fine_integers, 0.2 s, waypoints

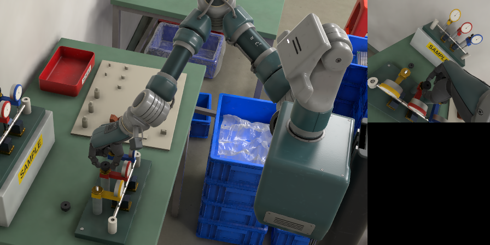R 503 -35 128, 0 1 -100, 98 21 0, 11, tips 15 28 124, 16 64 125, 6 43 72, -10 41 64, -21 39 58. Base. Camera 115 884 1183, 16 -73 -67, -95 -29 10
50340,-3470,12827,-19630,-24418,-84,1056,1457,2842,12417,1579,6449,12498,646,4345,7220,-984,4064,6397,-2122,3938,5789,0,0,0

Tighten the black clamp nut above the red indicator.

50391,-3432,12775,-27782,-14503,-18,0,1655,4073,12111,1668,5424,12222,644,4344,6933,-979,4056,5965,-2041,3989,5438,-2,-10,-6
